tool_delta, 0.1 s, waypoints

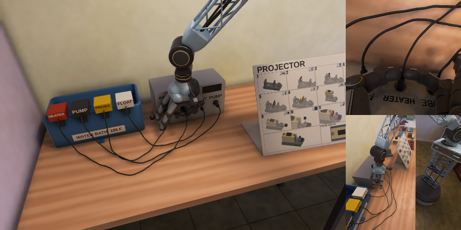R 9 563 815, -1 99 13, -95 3 -32, 2, tips 0 -16 157, 30 106 171, 0 9 158, -30 105 172. Camera 617, -4 56 82, 100 7 0

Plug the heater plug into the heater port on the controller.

R492501500498501499498t500514492i500496502m500479486r500494503
